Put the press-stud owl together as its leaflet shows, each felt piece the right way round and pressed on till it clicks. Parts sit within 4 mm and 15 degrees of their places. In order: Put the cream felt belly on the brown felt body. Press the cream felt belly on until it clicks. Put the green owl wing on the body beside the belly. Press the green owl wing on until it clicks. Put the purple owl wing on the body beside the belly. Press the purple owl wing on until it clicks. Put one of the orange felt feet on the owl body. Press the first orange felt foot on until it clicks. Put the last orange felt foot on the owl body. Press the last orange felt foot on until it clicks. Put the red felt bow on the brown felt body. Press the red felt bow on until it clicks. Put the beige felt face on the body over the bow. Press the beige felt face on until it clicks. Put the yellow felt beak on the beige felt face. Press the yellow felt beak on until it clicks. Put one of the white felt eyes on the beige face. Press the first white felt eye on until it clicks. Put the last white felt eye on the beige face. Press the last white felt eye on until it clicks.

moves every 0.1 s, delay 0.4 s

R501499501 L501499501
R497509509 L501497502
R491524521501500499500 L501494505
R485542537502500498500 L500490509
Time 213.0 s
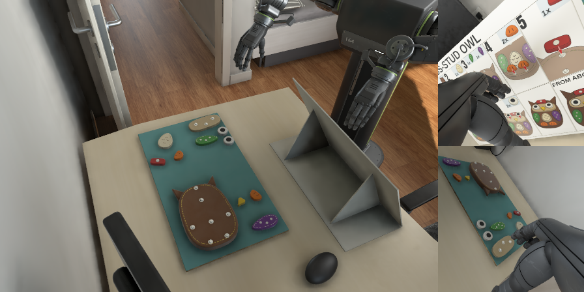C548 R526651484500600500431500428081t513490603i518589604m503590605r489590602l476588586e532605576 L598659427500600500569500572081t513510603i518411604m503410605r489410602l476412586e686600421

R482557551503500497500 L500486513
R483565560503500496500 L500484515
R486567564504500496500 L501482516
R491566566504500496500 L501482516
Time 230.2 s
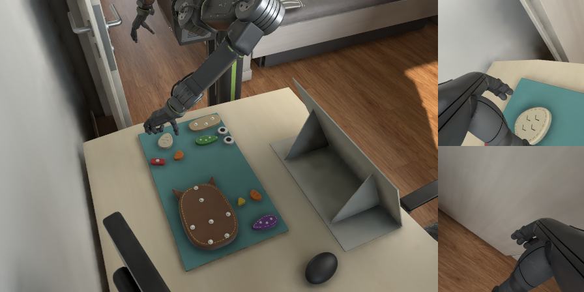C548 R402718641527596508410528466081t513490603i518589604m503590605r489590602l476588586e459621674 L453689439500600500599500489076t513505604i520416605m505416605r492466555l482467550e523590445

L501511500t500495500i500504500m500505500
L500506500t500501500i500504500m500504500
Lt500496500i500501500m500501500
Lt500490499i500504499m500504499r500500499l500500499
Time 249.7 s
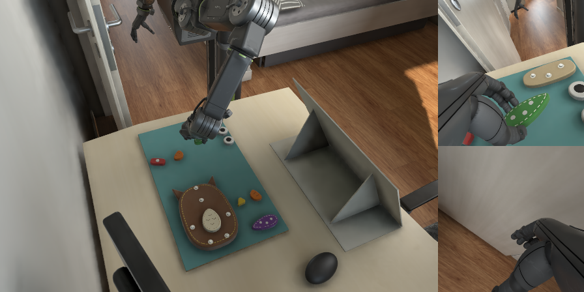C548 R402718641527596508410528466081t513490603i518589604m503590605r489590602l476588586e459620674 L483685428516597519574500433026t512481604i520441605m505443604r491464547l482465543e519590443

L500496474500450500500i500503500
L500496474500450500500t501493499i499504500m500502500
L500497474500450500500t501490498i499506499m500504499
L500497474499450500500t501491499r500500499l500500499
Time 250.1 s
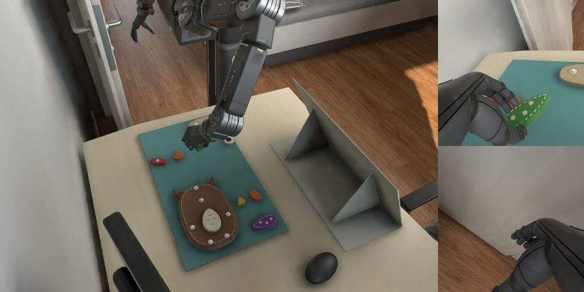C548 R402718641527596508410528466081t513490603i518589604m503590605r489590602l476588586e459621674 L482683420504597524598500482026t512481604i520441605m505443604r491464547l482465543e524588447

L500498475499450500500t501492499r500500498
L500498476499450500500t501494499i500505499m500502499r500500499
L499499476500450500500t501495499i500504499l501500500
L499499476500450499500t501496500i500503500m500501500r500500502l501501501
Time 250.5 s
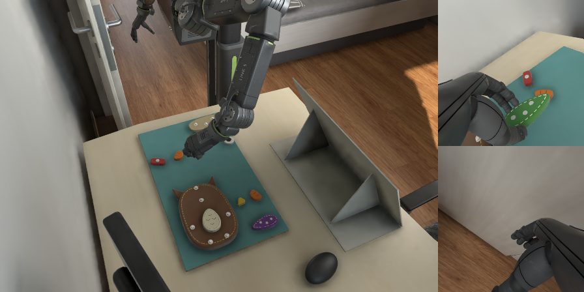C548 R402718641527596508410528466081t513490603i518589604m503590605r489590602l476588586e459621674 L482682412493597524596500530027t513481604i520441606m505443605r491464549l482465545e527585452

L499499475500450499500t501497500r500501503l501501502e507508501
L499499475500450499500i500502500m499500500l500501503e504511496
L498499475499450500500t500497500r500501502e500514490
L497499475499450500500t500497499r500500502l500500502e496517484
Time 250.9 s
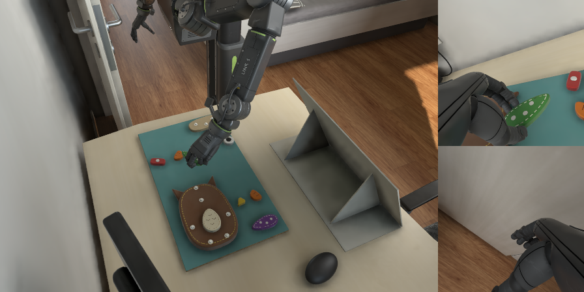C548 R402718641527596508410528466081t513490603i518589604m503590605r489590602l476588586e459621674 L482681402480597515561501580026t512482604i520442605m505444605r491464548l482465544e530584455

L496500475499451499500t500498499
L496500475500451499500m501500500r500500502l501500501
L496500474500451499500l501500501
L495500474500450499500t501495500i499503499m500501500
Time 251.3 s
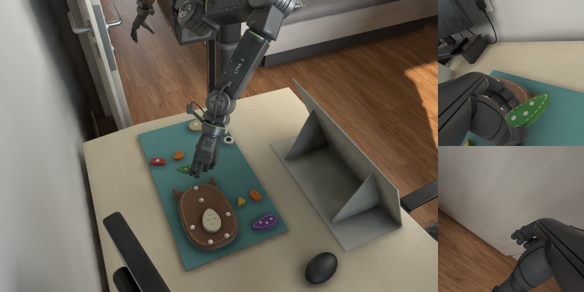C548 R402718641527596508410528466081t513490603i518589604m503590605r489590602l476588586e459621674 L482681395476597504517500599028t513482605i521441606m505443605r491465551l482466546e531587455

L495501473499450499500t501491499i499504499m500502499r500500499l500500499
L495501473499451499500t501490499m500503499r500500498l500500498
L495502474500452499500t501492499e464530468
L494501474500454499500t501495499m500502500r500500498e459523471
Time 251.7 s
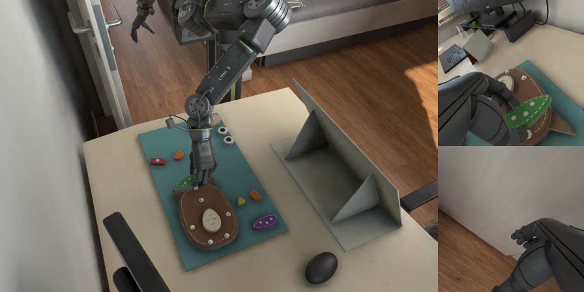C548 R402718641527596508410528466081t513490603i518589604m503590605r489590602l476588586e459621674 L481681385478597490457499590029t512483604i521441606m505443605r492466553l482467548e528593447

L495502476500458499500t501496499i499504499m500501500e452512474
L496503478500462499500t501497499i499503499e448504478
L497503480500466500500t501497500r500500501l500500501e447499482
L497504479499470500500t501496500e447501485
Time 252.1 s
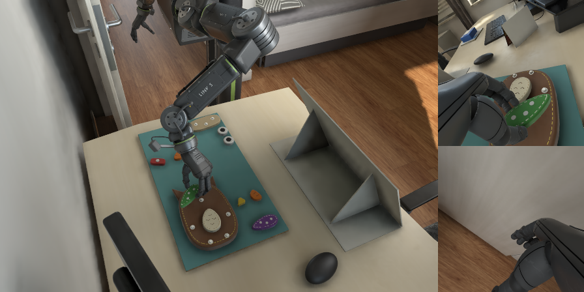C548 R402718641527596508410528466081t513490603i518589604m503590605r489590602l476588586e459621674 L481681377485597481420500560027t512482605i520441606m505443605r492466552l482467547e519602437

L496504477499474500500t501491499i500505499m500503499e447506487
L495504481500481500500t501490498r500499499l500499499e458509491
Lt501493498m500502499r500500498e474507495
Lt500495499i499504500r500500498
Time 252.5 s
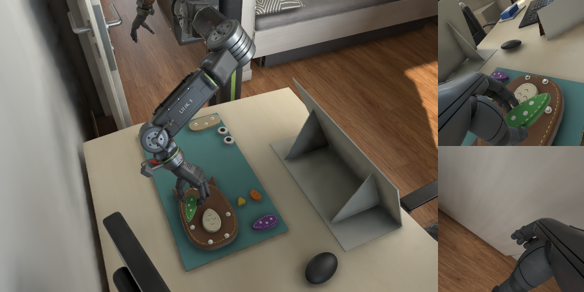C548 R402718641527596508410528466081t513490603i518589604m503590605r489590602l476588586e459621674 L480682367497597477401500514028t513483604i520441605m505443605r492466551l482467546e503605429

L500501499m500501500r500500499
L501500500499500501500
Lr500500501l501501500
Li500503499
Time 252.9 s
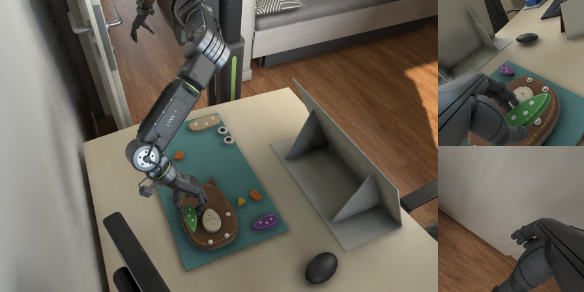C548 R402718641527596508410528466081t513490603i518589604m503590605r489590602l476588586e459620674 L479683361503597477401501489027t513482604i521441605m505443605r492465551l482466546e490606426

Lt501496500
Lt501497500r500500501l500500501
L500506501500498499500m500501500e492502499
L501515501500496499500i500502500r500500502l500500502e485505498
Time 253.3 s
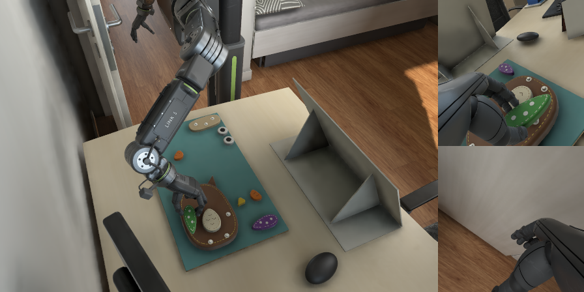C548 R402718641527596508410528466081t513490603i518589604m503590605r489590602l476588586e459621674 L479683361503597476401500488028t512482604i520441606m505443605r492465550l482466546e489607426

L501521501500495499500t500497500e480508497
L501521501500495500500e482508498
L500516501m500500499r500500501e486507498
L500511501l500500501e490504499
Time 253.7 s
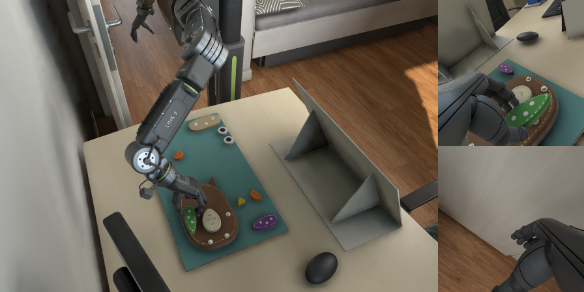C548 R402718641527596508410528466081t513490603i518589604m503590605r489590602l476588586e459621674 L479683361502597476401500488028t513483605i520442606m505443605r492466551l482466546e489607426

Le494501500
Lt501496499m500501500
hold
Li499504499r500501501
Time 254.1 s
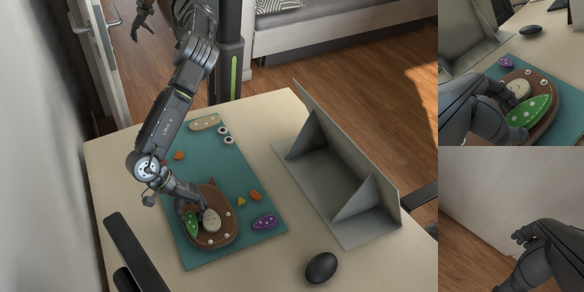C548 R402718641527596508410528466081t513490603i518589604m503590605r489590602l476588586e459621674 L480690361505597477402501483030t512484605i521441606m505443605r492466553l482467548e483609425

Lt501491499i499506499m500503500r500501500
Lt501486498i499507499m500505499r500500498l501500498
Lt501484497i499508498m499506498r500500498
Lt500493499i499504499m500502499r500500499l500500499
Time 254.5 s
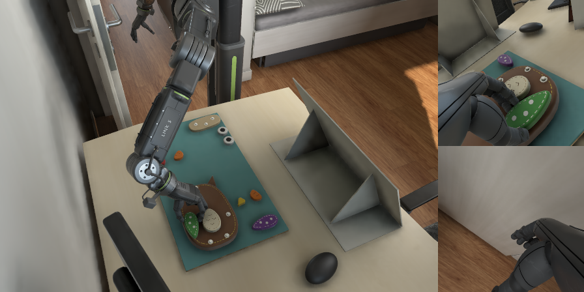C548 R402718641527596508410528466081t513490603i518589604m503590605r489590602l476588586e459621674 L480691361505597476402500482032t513485605i521440606m506441605r492466554l482467549e481610425

L501500500t500501500i499500500m500499500r500500502l500500501e496498500
L500500500t500502500i500499500r500500502e492496501
Lt500503500i500498500m500498500l500500501
L498500500t500502500i500498500m500497500
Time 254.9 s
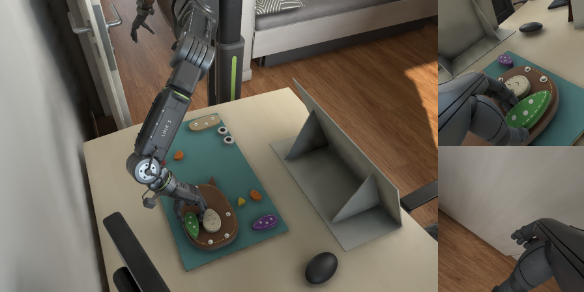C548 R402718641527596508410528466081t513490603i518589604m503590605r489590602l476588586e459621674 L479691361505597476402500482032t513484605i521439606m506442606r492466553l482467548e481610425

L498500500t500504500i500496500m500495500e490497501
L498497500t500507500i500491500m500488500r500500501l500500501
L499492500t500504500m500487500
L500487500i499493499m500489499e497490502
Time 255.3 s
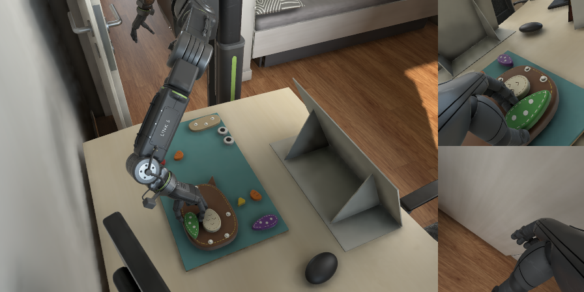C548 R402718641527596508410528466081t513490603i518589604m503590605r489590602l476588586e459621674 L479691361505597477402500482035t513487605i521437606m505440606r492466554l482467548e480609425

L501485500t500499500e497488503
L501487500m500499500e496489503
Li500501500m500503501e497493502
Lm500504500
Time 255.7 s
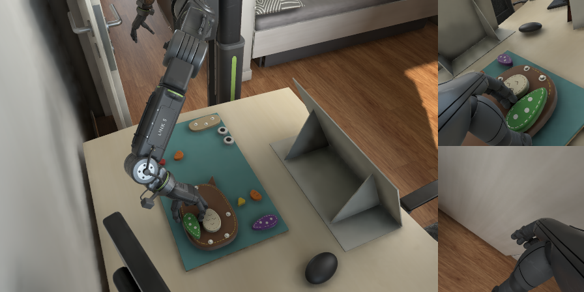C548 R402718641527596508410528466081t513490603i518589604m503590605r489590602l476588586e459621674 L478691361505597477402500482048t513492605i520432606m505431605r492466555l482467549e477608425

Lm500503500l501501501
hold
hold
hold
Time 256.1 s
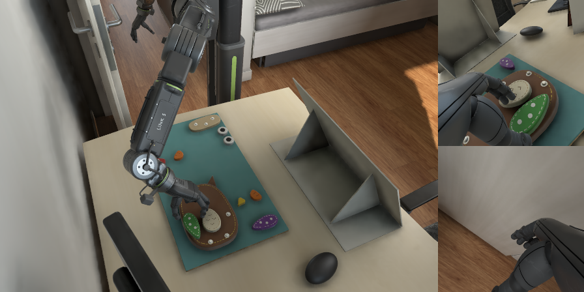C548 R402718641527596508410528466081t513490603i518589604m503590605r489590602l476588586e459621674 L479687361504597477402500482052t513492605i520428605m505426605r492466555l482467549e477604426

hold
L500499501
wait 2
L501496501500512500500t500505500i500496500m500495500
L502494500502524500500t500509500i500492500m500492500
L502493500503537500500
L502494500504544499500
L502495500504549499500m500498500e518470511
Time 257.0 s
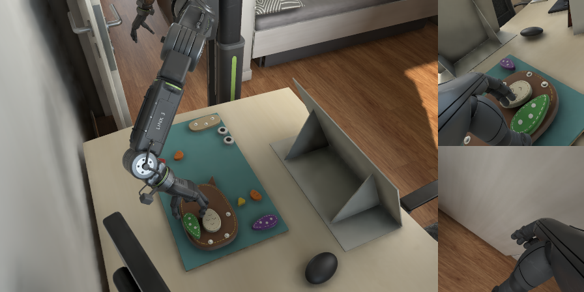C548 R402718641527596508410528466081t513490603i518589604m503590605r489590602l476588586e459620674 L479687361504597477401500483050t513492605i520429605m505429605r492466555l483468550e476604426

L501496500504551498500i500499500e516472512
L501495500504552498500e515474512
L501496500504552497500e516479511
L501496500504552497500e515483510
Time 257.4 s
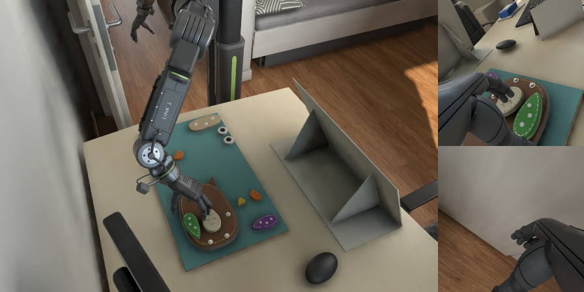C548 R402718641527596508410528466081t513490603i518589604m503590605r489590602l476588586e459621674 L479685360496598479402501522066t512500605i520422605m505422605r492466555l483468550e482597428

L501496500503551496500e515487508
L501496500502551496500e514491506
L500497500502552496500
L500497500501552496500
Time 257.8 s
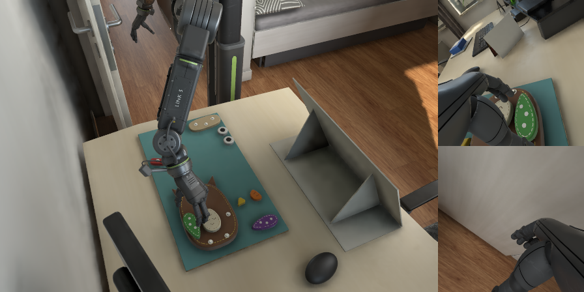C548 R402718641527596508410528466081t513490603i518589604m503590605r489590602l476588586e459620674 L479684360490599487425501566067t512501605i520421605m505421605r492466555l483468550e487589432

L500497500500552495500
L500497500499552495500
L500498500499552495500
L500498500499552496500
